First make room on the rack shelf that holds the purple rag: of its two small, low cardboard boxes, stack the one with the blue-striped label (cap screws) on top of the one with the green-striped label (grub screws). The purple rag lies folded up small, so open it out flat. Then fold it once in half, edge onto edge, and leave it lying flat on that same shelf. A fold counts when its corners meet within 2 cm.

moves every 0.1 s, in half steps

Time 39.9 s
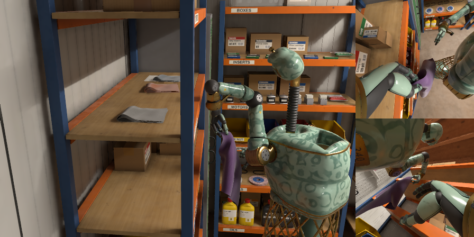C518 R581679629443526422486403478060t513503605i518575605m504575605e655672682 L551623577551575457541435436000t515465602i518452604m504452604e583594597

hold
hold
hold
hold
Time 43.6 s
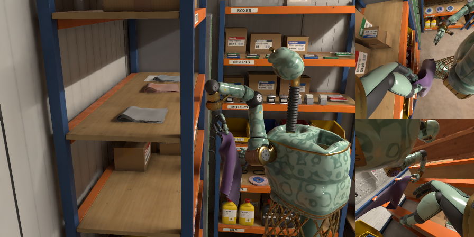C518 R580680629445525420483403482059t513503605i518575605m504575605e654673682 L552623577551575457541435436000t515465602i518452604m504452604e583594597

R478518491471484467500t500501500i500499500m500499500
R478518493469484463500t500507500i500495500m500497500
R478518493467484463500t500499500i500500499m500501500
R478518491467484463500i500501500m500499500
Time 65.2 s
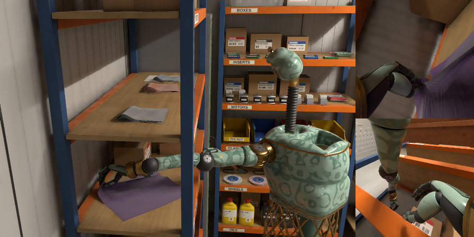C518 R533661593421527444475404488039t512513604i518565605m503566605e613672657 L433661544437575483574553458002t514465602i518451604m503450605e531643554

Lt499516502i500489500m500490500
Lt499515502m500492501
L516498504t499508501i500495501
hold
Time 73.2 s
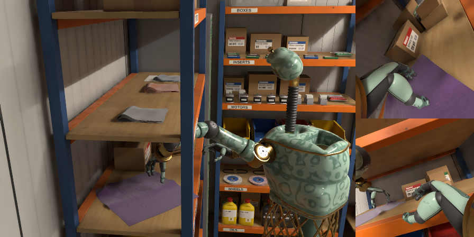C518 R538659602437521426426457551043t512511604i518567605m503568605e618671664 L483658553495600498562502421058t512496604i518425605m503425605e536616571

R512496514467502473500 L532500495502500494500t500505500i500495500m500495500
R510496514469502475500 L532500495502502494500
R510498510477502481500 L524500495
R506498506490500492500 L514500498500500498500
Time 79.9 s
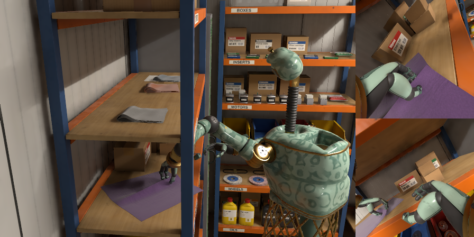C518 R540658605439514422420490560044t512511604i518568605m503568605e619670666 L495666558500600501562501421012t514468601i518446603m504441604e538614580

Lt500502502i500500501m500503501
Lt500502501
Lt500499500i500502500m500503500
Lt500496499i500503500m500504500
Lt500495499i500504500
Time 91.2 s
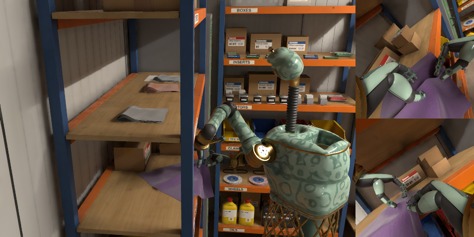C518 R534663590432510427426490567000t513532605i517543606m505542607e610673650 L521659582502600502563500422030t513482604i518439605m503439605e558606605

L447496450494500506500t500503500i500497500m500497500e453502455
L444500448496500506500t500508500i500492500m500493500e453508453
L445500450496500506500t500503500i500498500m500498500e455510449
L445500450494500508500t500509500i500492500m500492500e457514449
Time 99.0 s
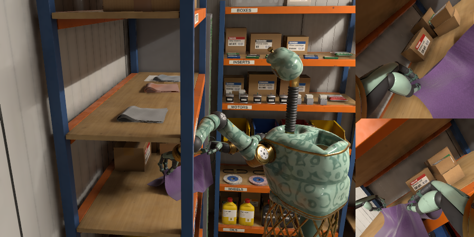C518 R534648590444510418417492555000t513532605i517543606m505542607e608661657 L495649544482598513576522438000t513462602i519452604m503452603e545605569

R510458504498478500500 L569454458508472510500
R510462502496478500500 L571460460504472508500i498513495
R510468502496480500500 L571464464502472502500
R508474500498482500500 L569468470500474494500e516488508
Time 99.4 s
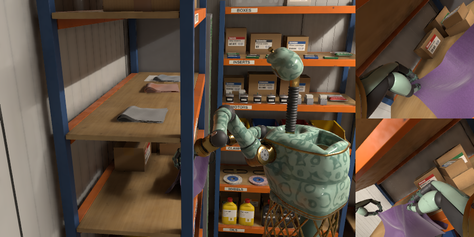C518 R536639590458508409409493541000t513533605i517543606m505542607e609652662 L509639536474596513586529457000t513462602i518452605m503451603e552599569

R508478500498482498500 L565474476498474488500t502486494e512492514
R506482500498482498500 L561478480496476488500m500503499e522484513
R506484502500484500500 L560482484496478488500e526484513
R510486502500486500500 L556486488496480490500
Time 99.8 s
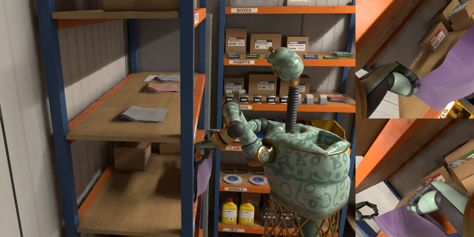C518 R537635590471508405404494529000t513533605i517543606m505542607e610644664 L523634531479598506594522474000t512462602i518451605m503451603e558595572

R510490502498488500500 L548488491498484492500
L528494493498490494500i499514495e508494506
R504500498500498500500
Lm501504499
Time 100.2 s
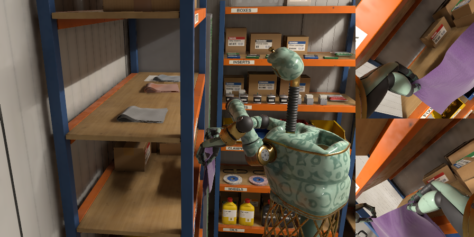C518 R538633591476507403403494524000t513533605i517543606m505542607e611640665 L529633530483598503597518481000t512462602i518452605m503452603e560594574

L502500500t503485493i499514494
hold
hold
R508498502
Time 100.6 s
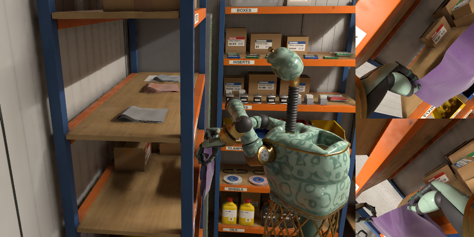C518 R538634590476507403403495523000t513533605i517543606m505542607e611640665 L528633530483599503597517481000t512463602i518452605m504452604e560594574

hold
R506500500
hold
hold
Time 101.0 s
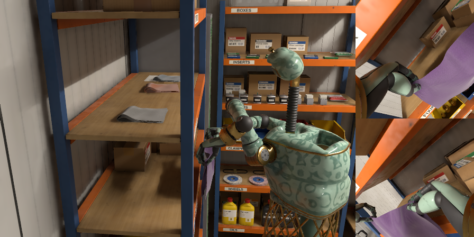C518 R538633591476507403403494523000t513533605i517543606m505542607e611640665 L529633530483599503597517481000t512463602i518452605m504452604e560594574

hold
R506500500
hold
hold
hold
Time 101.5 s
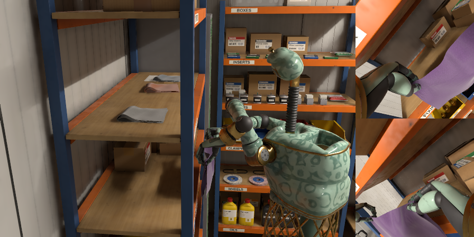C518 R538634591476507403403495523000t513533605i517543606m505542607e611640665 L529633530483599503597517481000t512463602i518452605m504452604e560594574

hold
R506510498 L510512496500500498500
R508520498500500498500 L514526494500498496500
R508526500502500498500 L514532494500498496500
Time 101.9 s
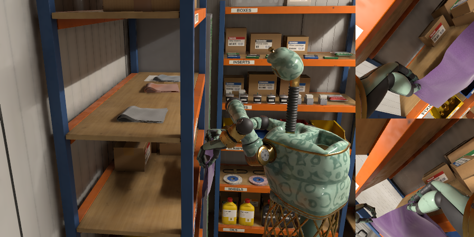C518 R539635591476507403403495523000t513533605i517543606m505542607e611642665 L530635529484599503597516481000t512463602i518452605m504452604e560594574

R508528502 L512532496498500494500
R506530500502500498500 L508532496498498492500
R504530500 L502532498500498494500e478512499
R500530502502504496500 L488528502500504496500e476514497
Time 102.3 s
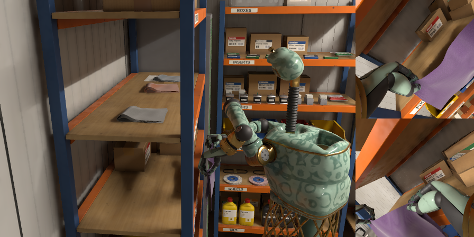C518 R539642591476508403403496524000t513533605i517543606m505542607e611647665 L531643528489599502598511482000t512463602i518452605m504452604e558595573

R496530504502508496500 L472526507498510496500e476514499
R490528506504508496500 L454524513498512498500e474516501
R484526510504508494500 L438522518500512500500e470520505
R480524515504510496500 L433522526500516500500
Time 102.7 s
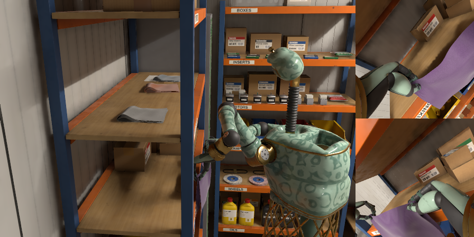C518 R536649592471512405404499529000t513533605i517543606m505542607e611650665 L520649531492600502596509474000t512463602i518452605m504452604e552599573

R478524517504514496500e494522486 L431522532500520500500
R479522519504516496500e494520486 L429522538500522500500
R479520521504514498500 L429524542500522500500
R479520525504514498500 L429524546500522500500
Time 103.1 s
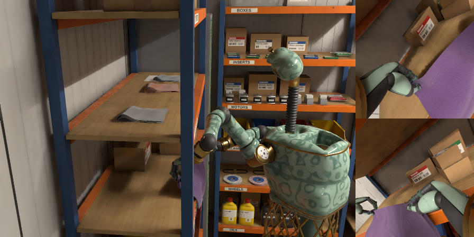C518 R529654597461515409408501539000t513533605i517543606m505542607e610654663 L504654539494600503591507459000t512463602i518452605m504452604e547603575

R481518525504516496500 L431522550500522500500e468530503
R483518523504516496500 L437520550500522500500e468532503
R483518521502514498500 L441518548500520502500e472532499
R485516520502514498500 L447516546500520502500
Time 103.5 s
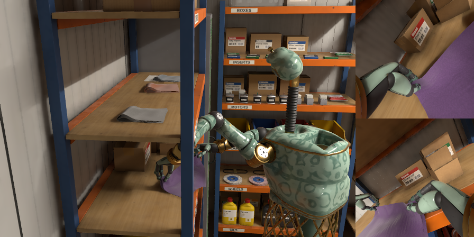C518 R524658602453518414413502548000t513532605i517543606m505542607e609656661 L491659549496600503584506446000t512462602i518452605m504452604e541609576

R487514520502514498500 L453516543500518500500
R489514518502512498500 L459514541500516500500
R490514516500510498500 L465512539500514502500
R494512514500510500500 L471510535500512502500
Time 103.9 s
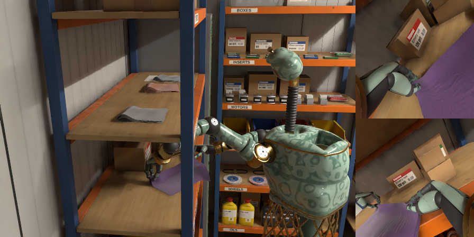C518 R519662607444520419418503557000t513532605i517543606m505542607e609659660 L478663559496600503575505434000t512462602i518452605m504452604e537614575

R496510512502508500500 L479508531500512500500
R500504506 L491504518
R504500502500502500500 L500502504500502502500
R506500500
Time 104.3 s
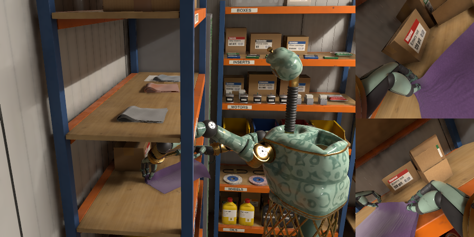C518 R518663609441521422420503560000t513532605i517543606m505542607e609660659 L474664563497600503572505430000t512462602i518452605m504452604e536617574

L508498500
hold
hold
Rt502524489i499483492
Rt501517493i499489495m499494495
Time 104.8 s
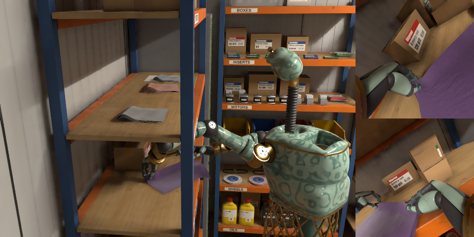C518 R518663609441521422421503561000t513532605i517543606m505542607e609660659 L475664563496600504572505430000t512462602i518452605m504452604e536616574

Rt500504498i501503500m499505499
Rt500494499i501511500m499510498
Rt500492499i502510499m499511498
Ri501508499m500509499
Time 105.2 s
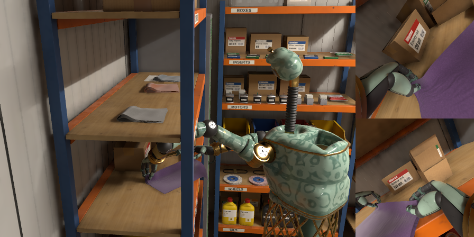C518 R518663609441521422421503561009t513529604i518551605m504550605e609660659 L475664563496600504572505430000t512462602i518452605m504452604e536616574

Rt500496500i500503500m500504500
hold
R508498502t500497500i500502500m500502500 L502500498500500502500
R522494513 L488500492500496508500
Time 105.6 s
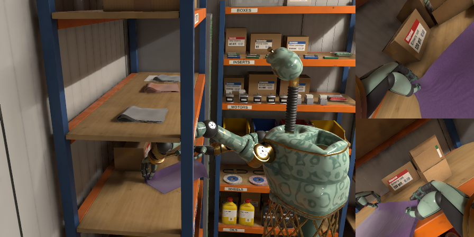C518 R519663609441521422421503561019t513524604i518555605m504555605e609660659 L474664563495600504572506431000t512462602i518452605m504452604e536616574

R539490529t500495500i500504500m500504500 L472498489500492514500
R551488537m500504500 L464498487501492518500
R557486536t500496500i500504500m500505500 L464498485501492520500
R563484528500502502500t500496500i500505500m500505500e537504539 L464498485503492520500e485532478
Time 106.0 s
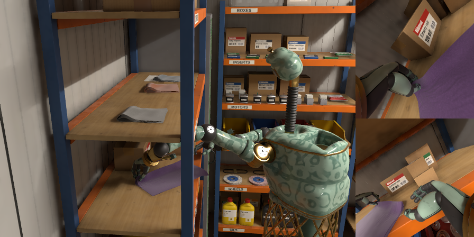C518 R529660617441521422421503561028t512519604i518559605m504560605e616659669 L464664560482598504575516435000t512462602i518452605m504452604e534619570

R571482522502504502500t500496500e537508533 L462498485503492520500
R573484518502506502500t500494500i500506500m500505500 L461500483501490520500
R570484516502506502500i500504500 L463500483501490520500
R562486514502504502500t500495500i500505500m500505500 L466498485501492518500
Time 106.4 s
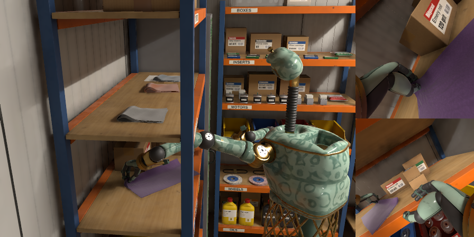C518 R542657621437521425424501564038t512514604i518565605m503565605e626661677 L455664556470595503576526440000t512462602i518452605m504452604e532625565

R550490511500502502500 L470498489500494516500
R528494505 L484500494500496512500
hold
R504500500
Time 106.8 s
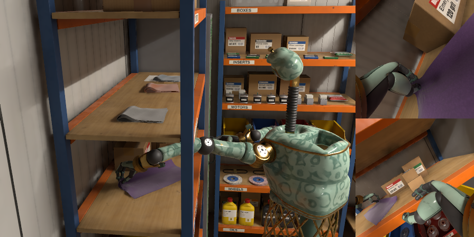C518 R549656623436521426424500565044t512511604i518568605m503568605e630660680 L449664555462592502575532443000t512462602i518452605m504452604e531629562

hold
hold
hold
R504498498
hold
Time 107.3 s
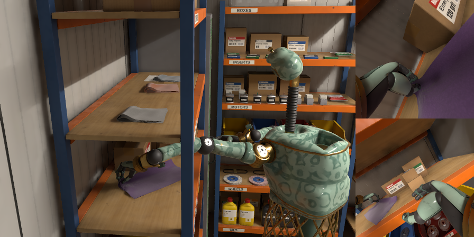C518 R549656623436521426424500565044t512511604i518568605m503568605e630660680 L449664555462592502575532443000t512462602i518452605m504452604e531629562

hold
L508498502
L506496504502498502500t502488495i499511496m500503499
L506496504502498504500t501499499i500504498m500499500
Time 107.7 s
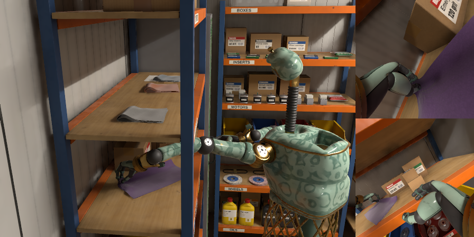C518 R549655623436521426424500565044t512511604i518568605m503568605e630660680 L449663555462592503575533443000t512463602i517452605m504452604e531629562

L506496504502500504500t501509502i500497500m499496501
L506496504500500504500t501514502i500492500m499493501
L506498504500500504500i500494500m500496501
L506496506502500504500t500510500i500492500m500494500
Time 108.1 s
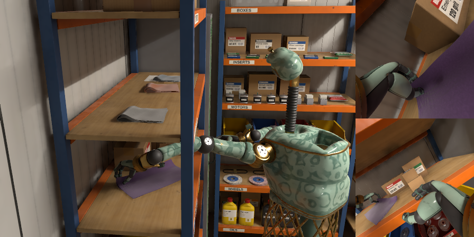C518 R549655623436521426424500565044t512511604i518568605m503568605e630660680 L448663556459591503574536444017t513475604i518446605m503446605e531628563

L506494506502500506500t500504500i500497500m500497500
L508480504506500512500t500506500i500494500m500493500
L512466502511498518500m500496500
L524460497513500518500t500507500i500494500m500494500
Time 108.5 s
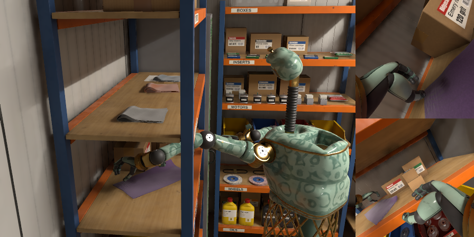C518 R548656623436521426424500565044t512511604i518568605m503568605e630660680 L448657556450586509571546447029t513481604i518440605m503440605e533624564

L536464491510502514500t500504500i500497500m500497500
L558472482504506504500t500504500i500496500m500496500
L575480476498508494500t500503500i500497500m500497500e520464505
L583484474496510490500e520468507
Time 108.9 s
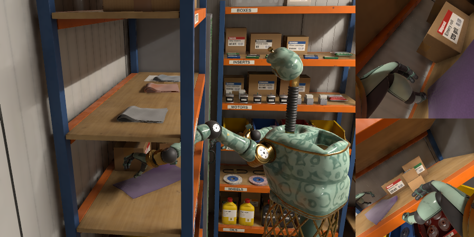C518 R549655623436521426424500565044t512511604i518568605m503568605e630660680 L459652553448585513567550445037t513485604i518436605m503436605e538614564

L583486474498510490500t500503500i500498500m500498500e520472501
L583486474498510488500t500502500
L583484474496510488500t500502500i500498500m500498500
L585484472496510488500
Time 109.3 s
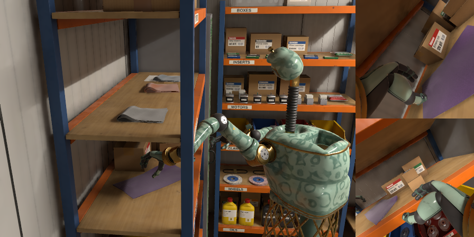C518 R549656623436521426424500565044t512511604i518568605m503568605e630660680 L479648546456589514566543439042t513488604i518434605m503433605e544607564

L583486472498510488500t500502500i500498500m500498500e514488496
L571488476498508490500e508496496
L558490482498508492500e508496496
R502500500 L536494489
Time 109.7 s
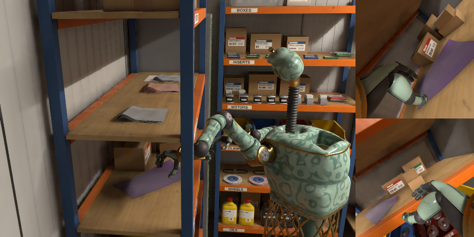C518 R549655623436521426424500565044t512511604i518568605m503568605e630660680 L493646541462591516565538434045t513489604i518432605m503432605e547604563

hold
L504500500498500498500
hold
L504500506
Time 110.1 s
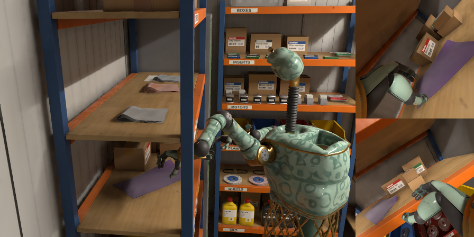C518 R548656623436521426424500565044t512511604i518568605m503568605e630660680 L493646541463592515565537434045t513490604i518432605m503432605e548603563

L507504532504506500500
L508510562508514500500
L508512580510518498500
L511514588510518498500
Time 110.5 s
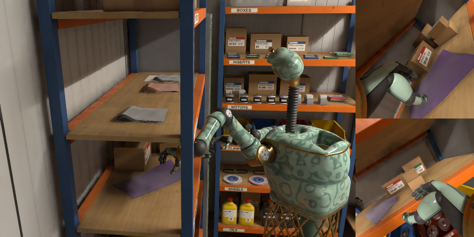C518 R549656623436521426424500565044t512511604i518568605m503568605e630660680 L494648556466591524559540430045t513490604i518432605m503432605e548602569

L511514590510518498500e497500542
L509514590512520498500e495504540
L509514590512520500500e499504534
L511514588512518500500e501504534
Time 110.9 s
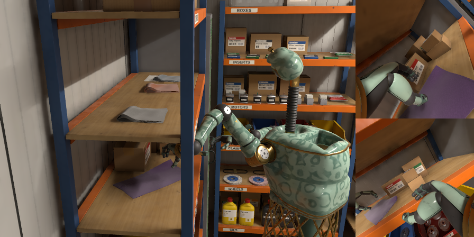C518 R548656623436521426424500565044t512511604i518568605m503568605e630660680 L495651574470589534550545426045t513490604i518432605m503432605e549601578

L511514588512518498500e499506532
L508514586512518498500e497508530
L506516578510516500500e493512526
L504520566508514500500
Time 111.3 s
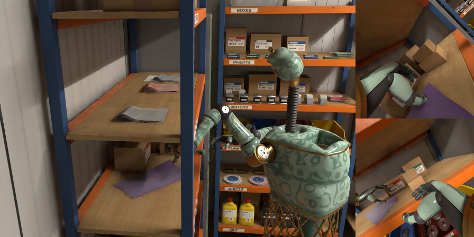C518 R549656623436521426424500565044t512511604i518568605m503568605e629660680 L496655595477586545540551424045t513490604i518432605m503432605e549602585

L499524544
L495526522
L492524510
L492520510
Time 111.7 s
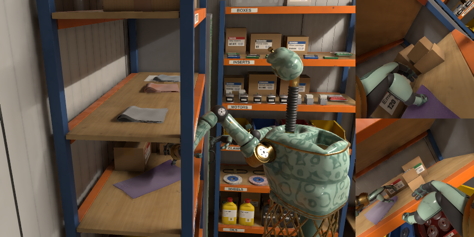C518 R548656623436521426424500565044t512511604i518568605m503568605e629660679 L494661601478586547539552424045t513490604i518432605m503432605e547605586

L492510514500502500500
L492502516
L492500516
L490500516
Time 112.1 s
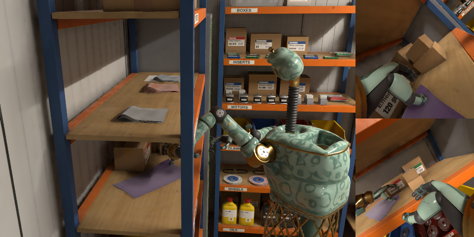C518 R549655622436521426424500565044t512511604i518568605m503568605e629660680 L492661604479586547538551423045t513489604i518432605m503432605e546607588

L488500516
L490500516
L490500514
L490496514
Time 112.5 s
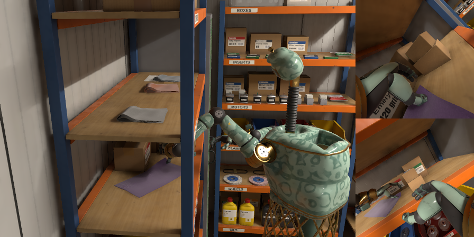C518 R548656623436521426424500565044t512511604i518568605m503568605e629660679 L488661608479586547538551423045t513489604i518432605m503432605e545608589

L496480510e502502510
L502460504e510494508
L504450502e514488504
L504452500
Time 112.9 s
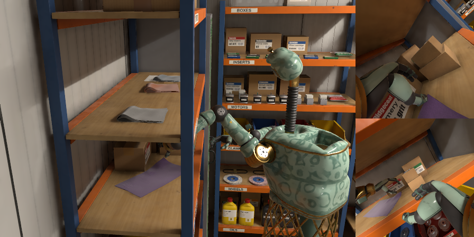C518 R548656623436521426424500565044t512511604i518568605m503568605e629660680 L487653609479586547538551423045t513489604i518432605m503432605e547606590

L504470500
hold
hold
hold
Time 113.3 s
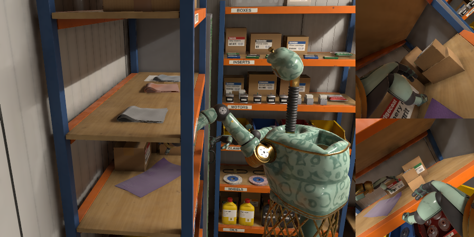C518 R548656623436521426424500565044t512511604i518568605m503568605e629660679 L487651609479586547538551423045t513489604i518432605m503432605e548605590

hold
L496514508488504502500
L487528518476508503500
L487532518478506503500
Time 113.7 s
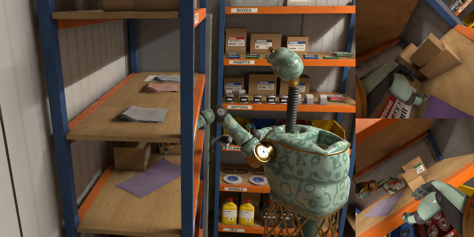C518 R549655623436521426424500565044t512511604i518568605m503568605e629660679 L485655611479590538535543417045t513489604i518432605m503432605e547607592

L490530512484504502500
L494524506
L498518502
L500514502
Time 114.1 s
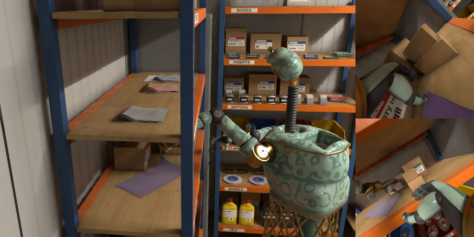C518 R548656623436521426424500565044t512511604i518568605m503568605e629660679 L483660613479592534533539414045t513489604i518432605m503432605e545610594

L500512502
L500512502
L500510504
hold
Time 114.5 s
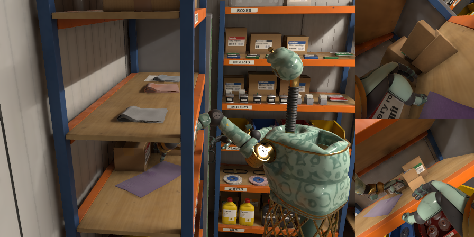C518 R549655622436521426424500565044t512511604i518568605m503568605e629660679 L482663613479592534533539414045t512489604i518432605m503432605e544612594

hold
L504504500
hold
L502498500
L502480500
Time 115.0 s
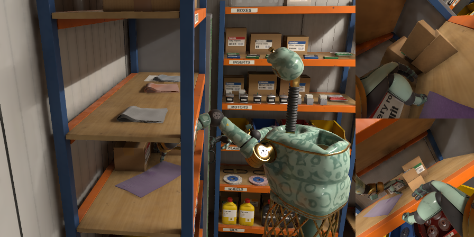C518 R548656623436521426424500565044t512511604i518568605m503568605e629660679 L482662613479592534533539414045t512489604i518432605m503432605e544612594

L508458498500502500500e508492504
L530448495500504498500
L554450492500506494500
L578464488498510492500
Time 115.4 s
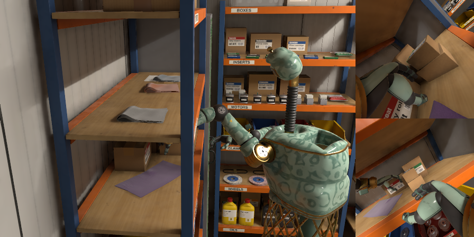C518 R548656623436521426424500565044t512511604i518568605m503568605e630660680 L489652612483593534531538413045t513489604i518432605m503432605e549606594

L596480485498514488500
L602490485498514486500
L602492487496514486500e544480513
L602490487496516486500e544482513
